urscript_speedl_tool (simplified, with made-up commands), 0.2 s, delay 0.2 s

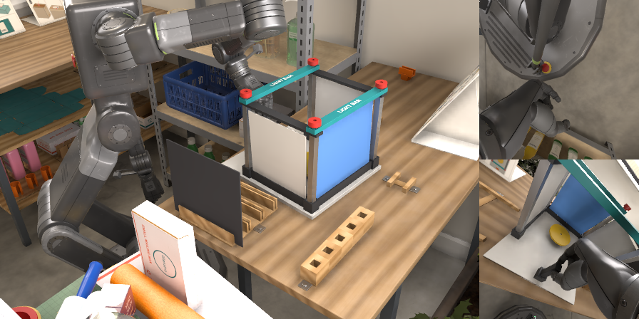R 29 720 1277, 2 100 -2, 69 -3 -72, 3, tips 16 34 124, 16 59 125, 7 45 63, -10 43 56, -22 42 51. L -419 1241 1624, -10 68 73, -30 -72 63, 27, tips 15 -17 124, 15 -76 126, 7 -44 74, -10 -40 66, -21 -39 59. Base. Camera 1629, -3 56 83, 100 5 0

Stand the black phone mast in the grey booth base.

right: speedl(in_tool([-0.002, -0.003, 0.029, 0.00, 0.00, 0.00]), a=5)
right: rq_move(255)
right: set_thumb([0.000, 0.000, 0.000])
right: set_index([0.000, 0.000, 0.000])
right: set_middle([0.000, 0.000, 0.000])
right: set_ring([0.000, 0.000, 0.000])
right: set_little([0.000, 0.000, 0.000])
left: speedl(in_tool([0.000, 0.000, 0.000, 0.00, 0.00, 0.00]), a=5)
left: rq_move(183)
left: set_thumb([0.000, 0.000, 0.000])
left: set_index([0.000, 0.000, 0.000])
left: set_middle([0.000, 0.000, 0.000])
left: set_ring([0.000, 0.000, 0.000])
left: set_little([0.000, 0.000, 0.000])
set_base([0.000, 0.000, 0.00])
